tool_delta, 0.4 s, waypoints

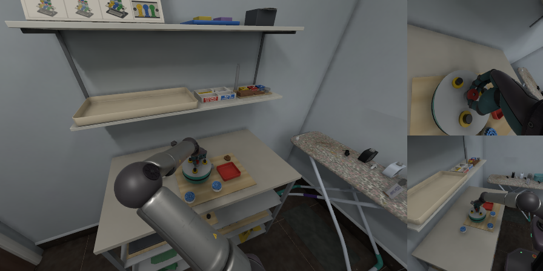R -40 626 631, -1 100 -1, 37 2 93, 20, tips 15 29 124, 25 64 125, 5 64 125, -10 42 56, -22 40 52. Base. Camera 741, 0 57 82, 100 0 0

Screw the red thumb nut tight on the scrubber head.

R503500499497500619486t504523492i497487496m500489496r500502499l500501499 B500500500
